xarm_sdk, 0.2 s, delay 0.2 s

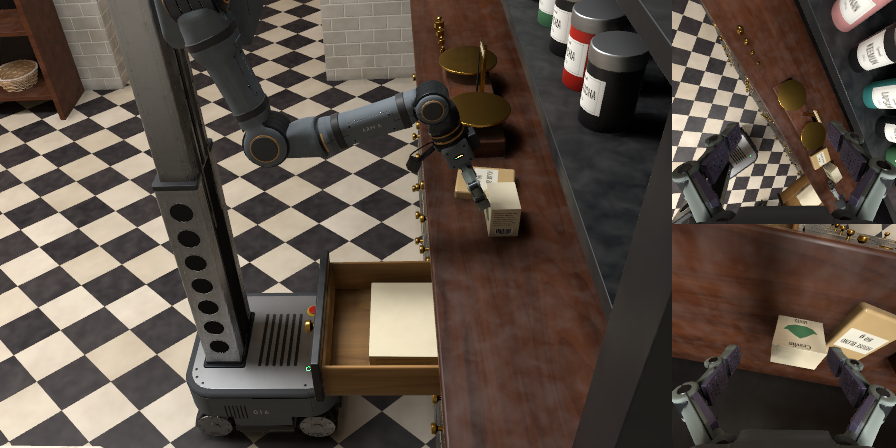R 583 -271 1033, 43 -6 -90, -12 99 -12, 106. L 426 346 1408, 44 16 -88, 82 -46 33, 106. Camera 410 -1361 1899, -8 75 -65, 100 5 -7
right.set_servo_cartesian([583.1, -271.0, 1033.5, -172.5, 24.4, -170.2])
right.set_gripper_position(850)
left.set_servo_cartesian([426.2, 345.7, 1407.5, 159.6, -19.7, 67.9])
left.set_gripper_position(850)

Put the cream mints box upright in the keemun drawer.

right.set_servo_cartesian([620.4, -246.8, 1026.5, -180.0, 26.8, -179.5])
left.set_servo_cartesian([426.2, 345.6, 1407.5, 159.5, -19.7, 67.9])
